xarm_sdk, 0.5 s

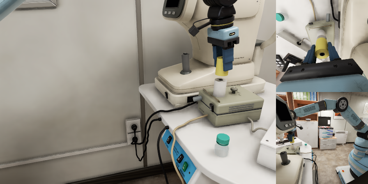R 1041 49 199, 17 0 -99, 0 100 0, 39. Camera 635 -515 393, 18 90 -40, 98 -22 -5
arm.set_servo_cartesian([1040.7, 49.4, 198.7, 179.9, 9.7, -179.9])
arm.set_gripper_position(356)

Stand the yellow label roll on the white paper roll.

arm.set_servo_cartesian([1040.5, 49.9, 185.2, 179.9, 9.8, -180.0])
arm.set_gripper_position(301)
